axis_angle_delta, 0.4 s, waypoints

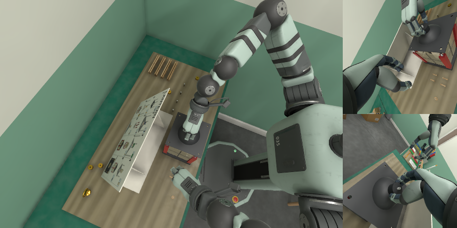R 440 -38 255, 0 0 -100, 24 97 0, 28, tips 13 18 104, 20 58 105, 5 59 105, -9 36 47. L 455 141 290, 1 0 -100, -78 63 0, 39, tips 13 -14 104, 20 -66 105, 6 -66 105, -8 -34 55. Base. Camera 540 168 880, -2 -39 -92, -99 -14 8

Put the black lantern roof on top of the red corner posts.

right position: 0.4 0.7 -1.0; rotation: 0.79 -0.58 -0.22 0.4; gripper: 1.3; thumb: 0.1 1.0 -0.2; index: -0.1 -0.5 -0.1; middle: 0.0 -0.6 -0.2; ring: 0.0 0.0 0.0
left position: 0.0 -0.1 0.0; gripper: 3.9; thumb: 0.0 0.0 0.0; index: 0.0 0.0 0.0; middle: 0.0 0.0 0.0; ring: 0.0 0.0 0.0
base: 0.0 0.0 0.0
